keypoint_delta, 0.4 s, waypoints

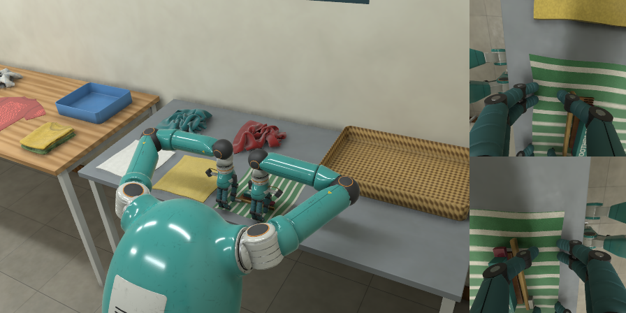R -10 1130 1281, -1 100 -1, -50 -2 -87, 27, tips 0 -23 146, 12 21 146, -12 22 147. L -130 1128 1359, -1 100 -1, 50 1 87, 28, tips 0 23 146, 12 -22 146, -12 -22 146. Base. Camera 1153, -5 56 82, 100 10 0

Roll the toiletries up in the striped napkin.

R500505500502501504498501496t500500499i500500500m500501500 L499506498502500505498500497t500501500i500500500m500500500 B500500500
